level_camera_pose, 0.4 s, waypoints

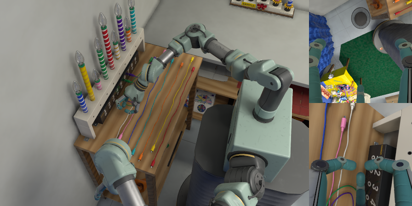R -184 1217 827, -57 77 -27, -72 -32 61, 19, tips 0 -18 133, 15 9 133, -15 9 133. L -122 940 333, 0 100 0, 27 0 96, 142, tips 0 82 147, 71 -41 147, -71 -41 147. Base. Camera 1303, -2 82 58, 100 3 0
R454804457443577473428468561019t500500500i500500500m500500500 L469735333500600500527500596142t500500500i500500500m500500500 B500500500

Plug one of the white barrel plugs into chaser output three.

R443810425470582451405471509019i501501500
